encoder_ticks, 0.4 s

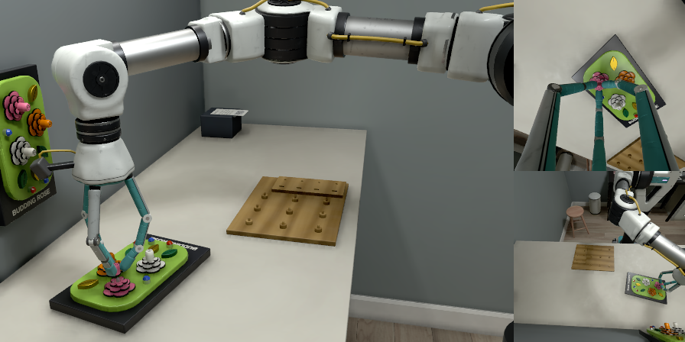R joints 100 9 -101 61 -81 83 -47, 636 62 857, 0 0 -100, 14 -99 0, 10, tips 0 -11 199, 10 6 199, -10 5 200. Torso joints 274. Base. Camera 243 655 1260, 25 -90 -35, -96 -27 -1
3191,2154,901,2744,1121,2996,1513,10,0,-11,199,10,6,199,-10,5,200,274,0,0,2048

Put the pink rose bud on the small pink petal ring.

3189,2156,900,2747,1119,2991,1513,0,0,-5,197,1,1,196,0,1,197,274,0,0,2048
